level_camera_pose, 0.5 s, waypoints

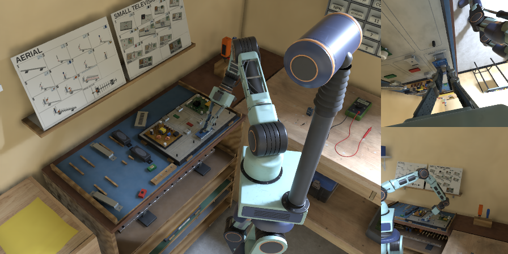R 97 1221 1340, -43 77 -48, 76 1 -66, 13. Base. Camera 1299, 1 68 74, 100 -1 0
R524805585457577452576501434013 B500500500

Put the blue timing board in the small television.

R525807586457577452575501434000
